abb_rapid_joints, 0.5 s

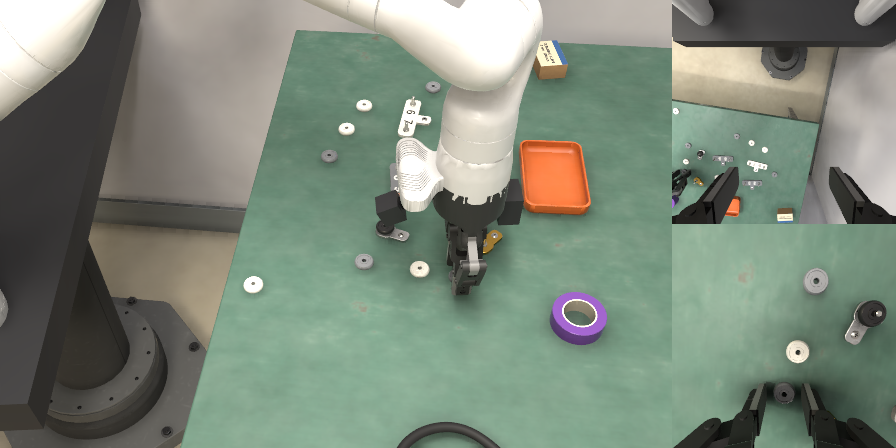R joints 18 60 60 60 -49 83 -149, 681 -386 25, 0 0 -100, 0 100 0, 36. L joints 39 31 0 41 0 108 141, 460 1 323, 0 0 -100, 0 100 0, 85. Camera 543 -953 730, 0 67 -74, 100 -3 -3
T_ROB_R: MoveAbsJ [17.6,60.2,59.9,60.1,-49.0,82.5,-148.7], vmax, fine, tool0;
T_ROB_R: g_MoveTo 36.5;
T_ROB_L: MoveAbsJ [39.3,31.3,-0.1,40.7,0.1,107.9,140.6], vmax, fine, tool0;
T_ROB_L: g_MoveTo 85.4;

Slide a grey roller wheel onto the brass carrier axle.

T_ROB_R: MoveAbsJ [17.7,60.2,59.8,60.1,-49.0,82.4,-148.7], vmax, fine, tool0;
T_ROB_R: g_MoveTo 14.5;
